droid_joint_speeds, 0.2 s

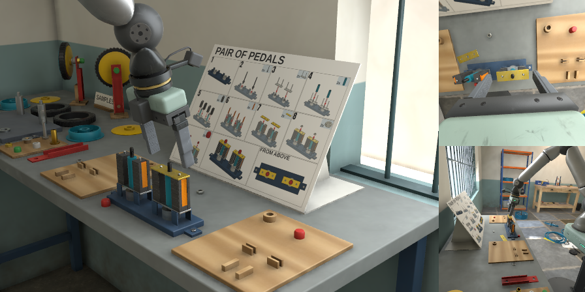R joints 49 29 18 110 -3 32 -30, 488 -270 893, 22 0 -97, -1 -100 -1, 90. Torso joints 483. Camera -54 -1015 1196, 63 71 -30, 75 -67 -1

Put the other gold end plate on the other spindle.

[-0.68, -0.15, -0.42, -0.23, -0.13, 0.54, 1.30, 0.18, 0.002]
